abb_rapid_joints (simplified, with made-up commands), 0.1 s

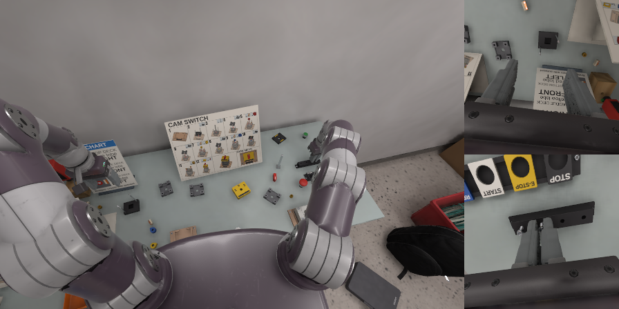R joints 33 81 13 39 0 47 -39, 513 -480 49, 0 0 -100, -11 99 0, 8. L joints 32 14 28 101 1 36 -29, 369 376 277, 1 0 -100, -6 100 0, 64. Torso joints 886. Base. Camera 14 -9 891, 56 -7 -82, -12 -99 0
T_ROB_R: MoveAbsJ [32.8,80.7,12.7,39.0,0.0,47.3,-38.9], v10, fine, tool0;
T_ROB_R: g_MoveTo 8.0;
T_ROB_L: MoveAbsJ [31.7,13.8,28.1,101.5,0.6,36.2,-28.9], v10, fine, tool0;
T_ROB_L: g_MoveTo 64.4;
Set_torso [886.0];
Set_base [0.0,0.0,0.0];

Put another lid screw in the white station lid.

T_ROB_R: MoveAbsJ [32.8,80.3,12.8,39.3,0.0,47.3,-38.8], v20, fine, tool0;
T_ROB_R: g_MoveTo 0.4;
Set_base [0.1,0.1,0.0];
